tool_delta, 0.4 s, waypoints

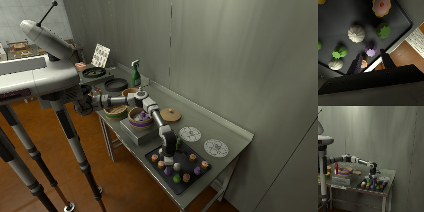R 47 811 582, 0 100 0, 1 0 -100, 53. Base. Camera 872, 0 56 83, 100 1 0

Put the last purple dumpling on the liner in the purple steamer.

R500500538 B500500500
